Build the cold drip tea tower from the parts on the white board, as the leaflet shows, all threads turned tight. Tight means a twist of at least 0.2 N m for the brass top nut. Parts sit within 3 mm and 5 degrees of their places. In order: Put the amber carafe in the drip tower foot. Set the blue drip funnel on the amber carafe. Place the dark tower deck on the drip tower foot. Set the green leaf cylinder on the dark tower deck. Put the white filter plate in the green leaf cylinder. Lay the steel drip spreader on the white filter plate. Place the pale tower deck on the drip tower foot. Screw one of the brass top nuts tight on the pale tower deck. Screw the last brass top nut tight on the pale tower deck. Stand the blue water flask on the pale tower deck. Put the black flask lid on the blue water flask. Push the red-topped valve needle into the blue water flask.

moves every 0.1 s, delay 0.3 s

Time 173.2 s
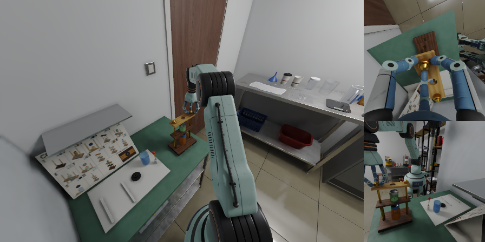C540 R516623421500600500491500400026t500480647i518511646m481511647e523542337

Rt500507497i493496497m509495496
Rt500511494i487492493m515491492
Ri487492493m515491493
R500500499500503500500t500511495m514492493
R500500499500521500500
R500500500500541501500
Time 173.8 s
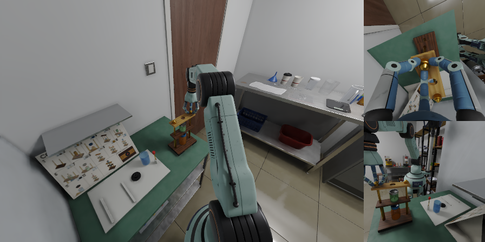C540 R516623421501600500490500400022t500482647i516510646m483510646e523542337

R500500500500551501500i487494493
R500500500500553500500t500512494i485493492m514490492
R500500500500553500500t500514493i483492491m516489491
R500500500500552500500t500515493i481491490m517487490
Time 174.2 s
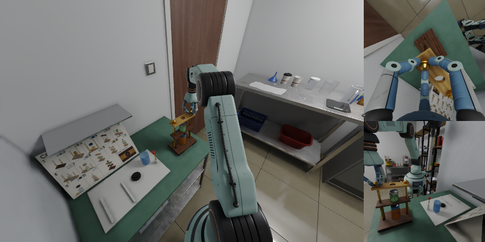C540 R516623421500600500443500418021t500482647i517509646m484511646e523542337

R500500500499553500500
R500500500499552501500
R500500500500552501500
R500500500500552500500
